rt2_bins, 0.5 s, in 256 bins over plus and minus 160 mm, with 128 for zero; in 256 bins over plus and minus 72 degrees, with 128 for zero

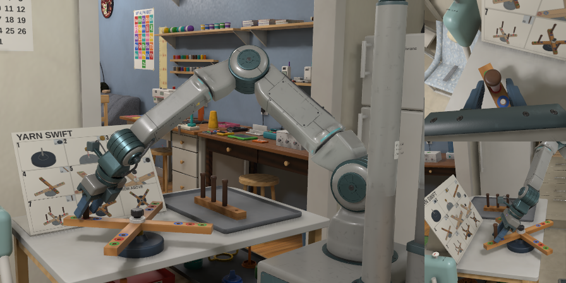R 597 399 935, 60 17 -78, 28 -96 0, 40. Camera -580 978 1310, 75 -64 -15, -64 -76 1

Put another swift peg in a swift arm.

0 92 83 163 128 128 121 163
